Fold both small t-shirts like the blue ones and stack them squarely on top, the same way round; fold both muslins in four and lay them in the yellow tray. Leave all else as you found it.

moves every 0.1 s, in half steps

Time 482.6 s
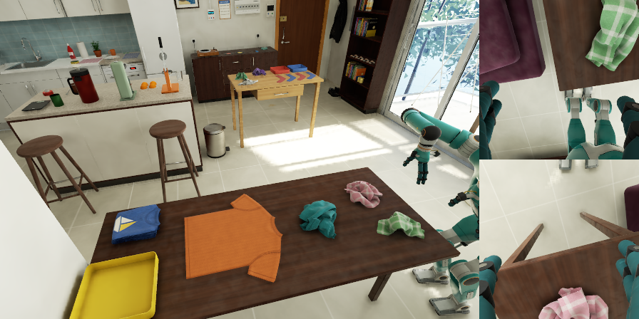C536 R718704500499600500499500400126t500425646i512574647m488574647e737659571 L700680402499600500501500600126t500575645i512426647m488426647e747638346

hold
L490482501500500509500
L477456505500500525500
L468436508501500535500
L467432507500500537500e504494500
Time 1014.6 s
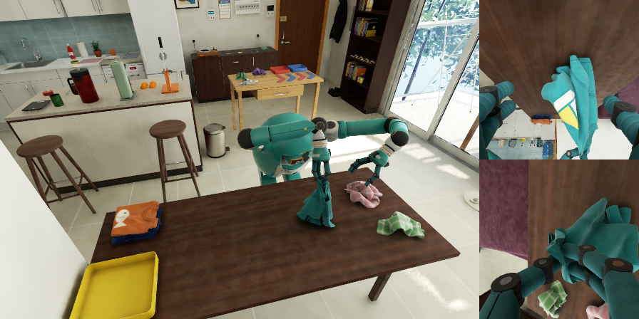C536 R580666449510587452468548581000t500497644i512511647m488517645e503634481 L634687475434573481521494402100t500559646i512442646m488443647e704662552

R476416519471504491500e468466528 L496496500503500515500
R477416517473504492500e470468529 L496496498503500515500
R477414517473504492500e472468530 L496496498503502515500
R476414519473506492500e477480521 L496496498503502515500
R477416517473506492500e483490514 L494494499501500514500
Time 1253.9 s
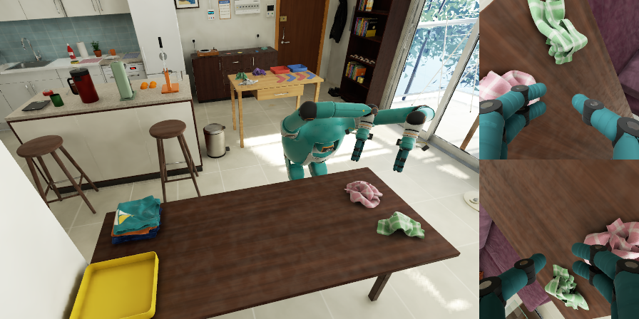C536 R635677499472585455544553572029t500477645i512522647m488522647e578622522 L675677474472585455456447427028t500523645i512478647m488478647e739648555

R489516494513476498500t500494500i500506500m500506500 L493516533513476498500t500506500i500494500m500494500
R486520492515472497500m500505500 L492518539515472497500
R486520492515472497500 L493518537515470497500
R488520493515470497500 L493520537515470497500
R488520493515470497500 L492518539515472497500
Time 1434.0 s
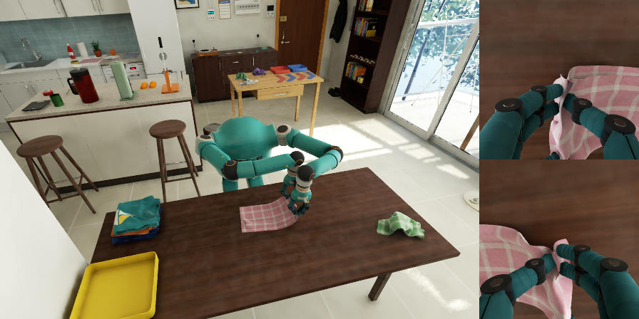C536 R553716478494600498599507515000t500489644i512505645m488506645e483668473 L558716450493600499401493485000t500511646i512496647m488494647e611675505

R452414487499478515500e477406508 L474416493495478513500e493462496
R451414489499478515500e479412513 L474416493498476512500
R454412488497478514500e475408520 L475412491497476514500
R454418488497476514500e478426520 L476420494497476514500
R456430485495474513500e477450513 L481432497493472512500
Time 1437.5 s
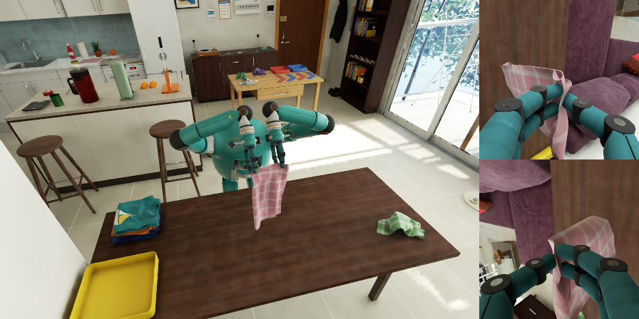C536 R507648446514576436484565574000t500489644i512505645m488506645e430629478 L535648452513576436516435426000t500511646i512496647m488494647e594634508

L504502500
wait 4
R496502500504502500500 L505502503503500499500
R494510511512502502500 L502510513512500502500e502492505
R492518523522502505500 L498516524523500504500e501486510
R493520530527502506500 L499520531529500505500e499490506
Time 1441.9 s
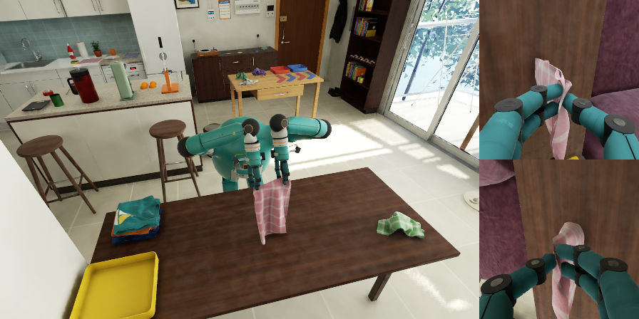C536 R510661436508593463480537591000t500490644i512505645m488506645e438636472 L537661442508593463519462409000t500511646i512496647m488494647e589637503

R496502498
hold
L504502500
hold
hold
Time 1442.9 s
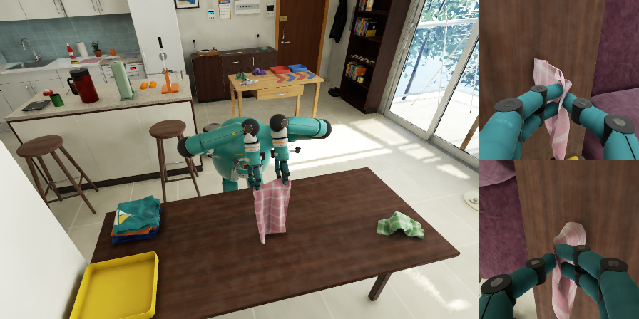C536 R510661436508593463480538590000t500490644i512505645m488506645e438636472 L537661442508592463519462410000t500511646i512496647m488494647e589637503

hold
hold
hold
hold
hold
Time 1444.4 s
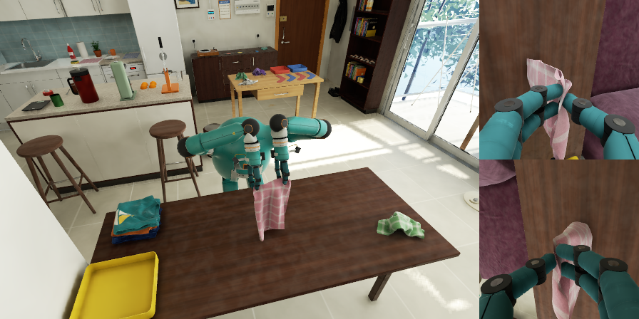C536 R510661436508593463480538590000t500490644i512505645m488506645e438636472 L537661442508592463519462410000t500511646i512496647m488494647e589637503

R500522479503502499500 L508520482502500501500
R504540459504502500500 L512540461504500500500
R507552449505502503500 L514552450506500501500
R507552449505502503500 L514550450506500501500
R506554451506502501500 L515552451506500501500
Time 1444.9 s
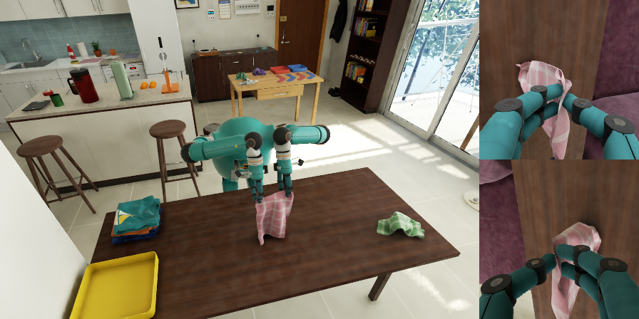C536 R512671426507594467479534592000t500490644i512505645m488506645e442641469 L539671432507594467520466408000t500511646i512496647m488494647e587642499

R506558448506502501500 L515558451506502501500
R505562446506502501500 L516562447506502501500
R506558448506502501500e524528490 L516558450506500501500
R502538467e516514495 L511536467
R498514487
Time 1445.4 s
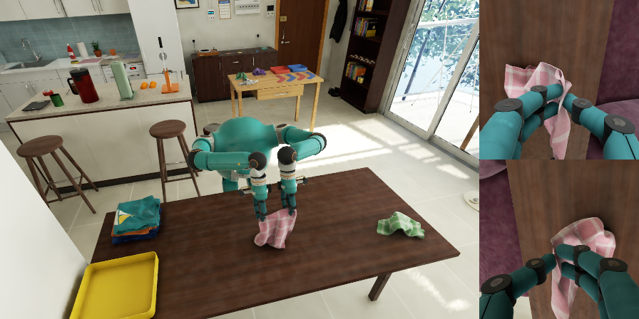C536 R514683415506596472479529593000t500490644i512505645m488506645e448648466 L541683421506595471520470407000t500511646i512496647m488494647e583649494

hold
hold
hold
hold
hold
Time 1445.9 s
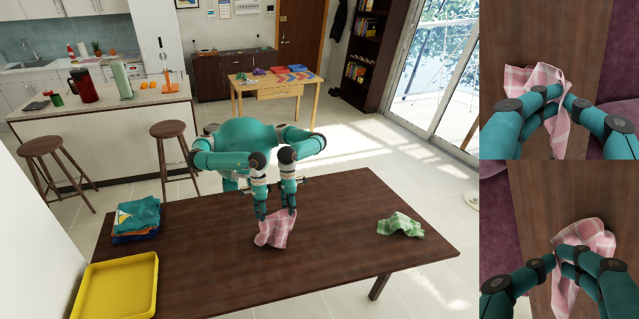C536 R514683415507596471479530593000t500490644i512505645m488506645e447648466 L541683421506595471520470407000t500511646i512496647m488494647e583649494

hold
hold
hold
hold
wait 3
R497498501500504500500 L505498503
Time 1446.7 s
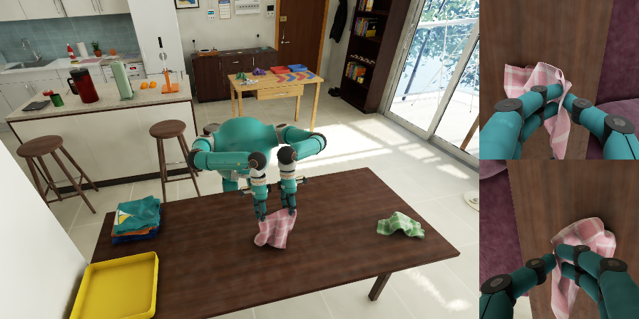C536 R514683415507595471479530593000t500490644i512505645m488506645e447648466 L541683421506595471520470407000t500511646i512496647m488494647e583649494

R493480517498508499500 L501480519497496501500
R490460535496514495500 L498458538495490502500
R488448546495516493500 L495446547494488503500
R488444546493518492500 L494446549494488503500
R489446544494518494500 L493448546492488502500
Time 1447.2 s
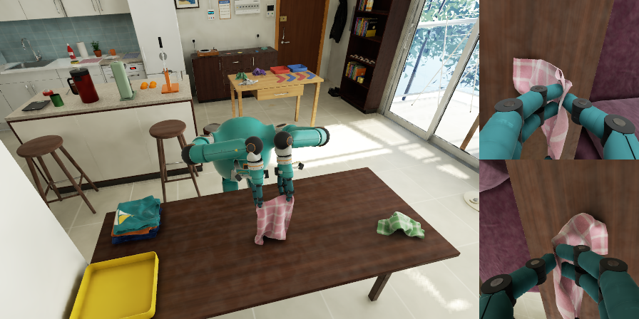C536 R512671425508593465492535593000t500490644i512505645m488506645e442643468 L539672431507594465529465411000t500511646i512496647m488494647e587644498

R490446547494518494500 L493448546492488502500
R490448552494520490500e479466518 L490446552491486504500e513466526
R490450556493524487500i500494498e478466520 L490448556492482507500e512464527
R491450559494528485500e480468519 L489450558492480507500
R491450559496528486500e485470519 L487452557492480507500
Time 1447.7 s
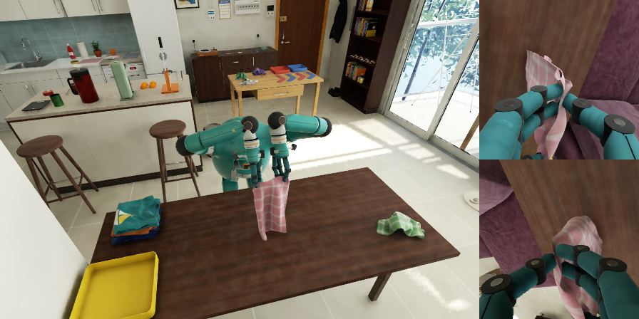C536 R510658439509590458514541590000t500489644i512504645m488506645e437635473 L536658445509590458544459420000t500511646i512496647m488494647e590635504

R491448559496528486500e488468521 L486450559489482508500
R492454555496526486500e493470521 L486454554490482506500
R497470535496516491500 L492470535495488504500
R498490512 L498490512499496502500
hold
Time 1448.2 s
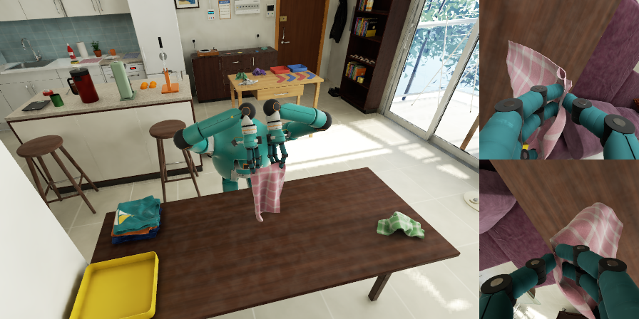C536 R508650449510588454529542586000t500489644i512504645m488506645e435629477 L534650454510588454554456428000t500511646i512496647m488494647e590630509

hold
Rm500494498 L500500500
hold
hold
Rt500508497i500494498
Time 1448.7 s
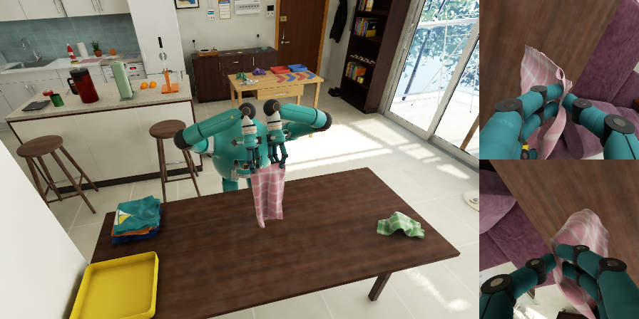C536 R508650449510588454529542586000t500489644i512504645m488507646e435629477 L534650454510588454553456428000t500511646i512496647m488494647e590630508

hold
hold
Ri500493497
Rm500493497
hold
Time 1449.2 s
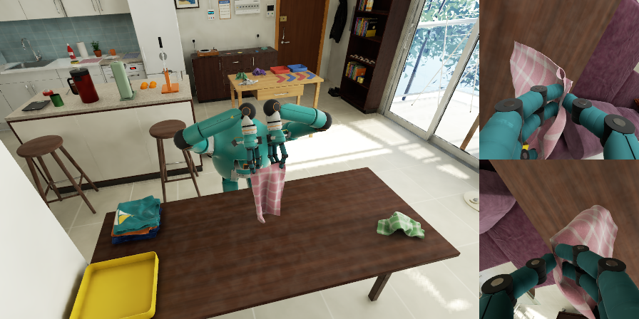C536 R508650449510588454529542586000t500490644i512504646m488507646e435629477 L534650454510588454553456428000t500511646i512496647m488494647e590630508

hold
hold
hold
hold
hold
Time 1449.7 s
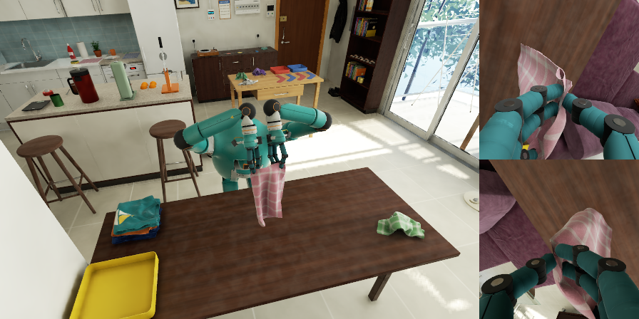C536 R508650449510588454529542586000t500490644i512504646m488507646e435629477 L534650454510588454553456428000t500511646i512496647m488494647e590630508

hold
hold
hold
hold
hold
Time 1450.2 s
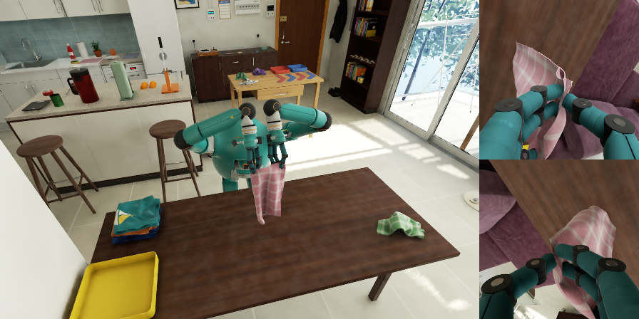C536 R508650449510588454529542586000t500490644i512504646m488507646e435629477 L534650454510588454553456428000t500511646i512496647m488494647e590630508

R505504462500492504500 L509504464499506497500
R511506426497484510500 L517506427499512493500
R514512407496480511500 L522510410499514493500
R515510410494480511500 L521508411499514493500
R514508412494480511500e534510492 L520506413498514492500
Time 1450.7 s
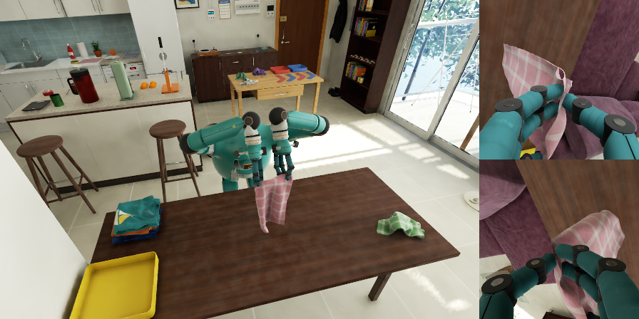C536 R512652429510588453513545588000t500490644i512504646m488506646e441633474 L538651435510588453543454422000t500511646i512496647m488494647e586633504

R512506411493480512500 L520506413498514492500
R512506411494480511500 L521508411498516492500
R512514420494480511500 L521514420499514490500
R501542469497482510500 L512540470502512492500
R491568525502486508500 L499566527506512494500
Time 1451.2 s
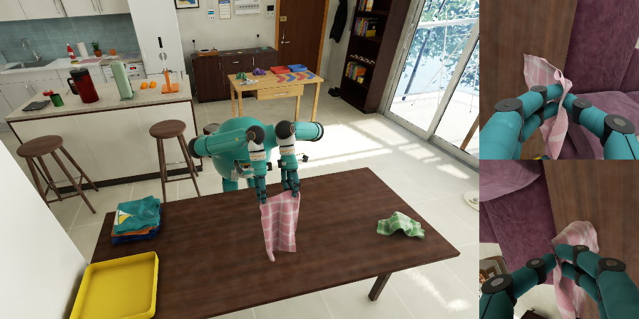C536 R515658414510588453493548587000t500490644i512504646m488506646e449637472 L542658419510588453529452417000t500511646i512496647m488494647e579637498

R485570556506490506500e441522486 L493570558508510498500
R483564564509492505500e448516492 L492564564510508499500
R483560564511494506500e455516494 L491560566510508499500
R483558564511494506500 L489558565510506499500
R483558564511494506500 L491558566512506500500
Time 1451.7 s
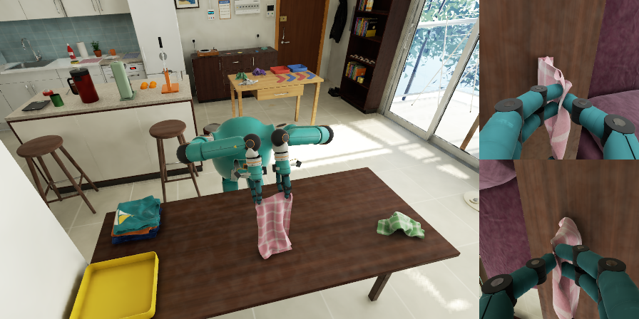C536 R511675430509591460484541590000t500490644i512504646m488506646e437642469 L538675436508591459522458412000t500511646i512496647m488494647e592643501

R482560566511494506500 L491558566513506498500
R484562566511496504500 L490562568512504500500
R483564568511498504500 L489564569512502502500e523514508
R483564568512500502500e479516497 L489564569514500503500
R483564568512502502500e479516497 L489564569512498502500
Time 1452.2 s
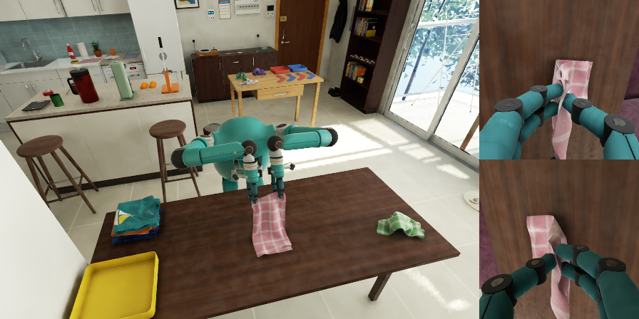C536 R507691448507595469480532593000t500490644i512504646m488506646e430647468 L535692454506595469519468407000t500511646i512496647m488494647e599648502

R483564568514502503500e484518496 L487564568513500501500
R483566568514500503500e485524494 L487564568512500502500
R483566568514500503500e491520495 L489566569514500503500
R485562565512500502500e494522494 L489560565512500502500
R490538543 L493538542
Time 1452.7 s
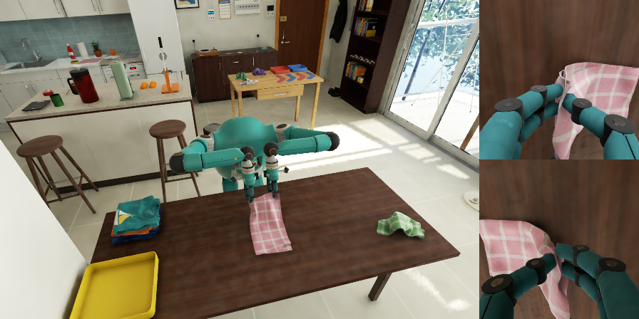C536 R503708465505598479480522595000t500490644i512504646m488506646e427652466 L531708471504597478520478405000t500511646i512496647m488494647e601654502

L499514518504500500500
R496502503502500501500
R497500501
hold
R497504505 L502506505
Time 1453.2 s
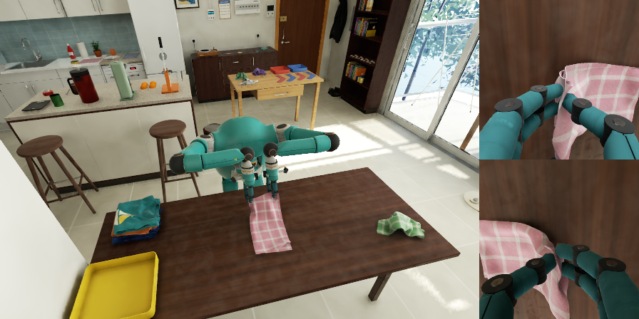C536 R503708466505598480480521596000t500490644i512504646m488506646e427653466 L531708472504598479520479404000t500511646i512496647m488494647e602654502

R493526526506500501500 L497528526506498501500
R487552548511500504500 L491552550512498502500
R485564560514500503500 L489562562514500503500
R485564560514500503500 L490562560512500502500
R487554552512500502500 L493552551512500502500
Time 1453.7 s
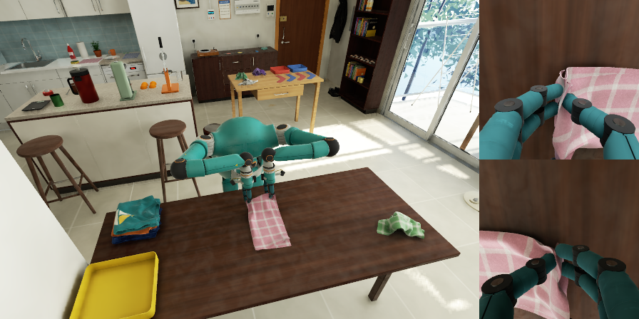C536 R501722479502599490479511597000t500490644i512504646m488506646e428660464 L528722485502599489521489403000t500511646i512496647m488494647e602660500

R489542540510500503500 L495542538512500502500
R491538534510500503500e500514496 L495538534511500501500
R491536529510500503500 L494536531509500500500
R492522518 L498522520506500501500
hold
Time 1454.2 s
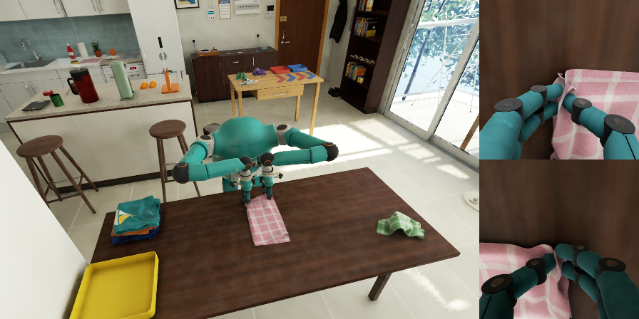C536 R499730486501600496479504598000t500490644i512504646m488506645e429664463 L527730492501600496521496402000t500511646i512496647m488494647e601666498

hold
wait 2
R495500504t500506497i500496498m500497498 L502500505t500491496i500507497m500507497
R496500507t500496499i500508500m500507500 L501498507t500502499i500494499m500495499
R495500509t500485501i500520501m500519501 L500498509t500515500i500482500m500482500
R495498509t500481501i500520501m500522501 L500498509t500519500i500477499m500481499
